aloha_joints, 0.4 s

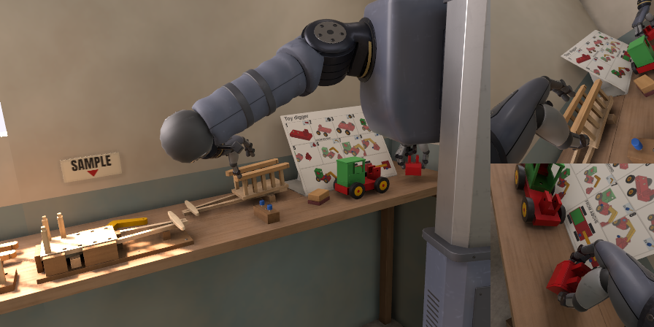R joints 33 31 -24 75 69 -76 -55, 578 -235 62, 0 0 -100, 42 91 0, 48, tips 15 14 124, 24 77 125, 7 77 125, -10 42 57, -22 41 52. L joints -45 58 28 110 135 -31 -82, 419 381 159, 47 -33 -82, -67 47 -57, 72, tips 15 -3 125, 24 -90 126, 7 -90 126, -10 -40 66, -21 -38 59. Torso joints 760. Base. Camera -732 455 443, 97 -6 -24, -8 -99 -7
[-0.787, 1.012, 0.480, 1.926, 2.360, -0.541, -1.437, 0.75, 0.015, -0.003, 0.125, 0.024, -0.090, 0.126, 0.007, -0.090, 0.126, -0.010, -0.040, 0.066, -0.021, -0.038, 0.059, 0.585, 0.544, -0.424, 1.313, 1.196, -1.321, -0.961, 0.50, 0.015, 0.014, 0.124, 0.024, 0.077, 0.125, 0.007, 0.077, 0.125, -0.010, 0.042, 0.057, -0.022, 0.041, 0.052, 0.760, 0.000, 0.000, 0.000]

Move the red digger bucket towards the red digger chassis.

[-0.787, 1.012, 0.481, 1.926, 2.360, -0.541, -1.438, 0.75, 0.015, -0.004, 0.125, 0.024, -0.091, 0.126, 0.007, -0.090, 0.126, -0.010, -0.041, 0.066, -0.021, -0.038, 0.059, 0.486, 0.541, -0.400, 1.475, 1.015, -1.205, -0.603, 0.33, 0.016, 0.036, 0.121, 0.023, 0.066, 0.124, 0.006, 0.066, 0.123, -0.010, 0.043, 0.056, -0.022, 0.042, 0.051, 0.760, 0.000, 0.000, 0.000]
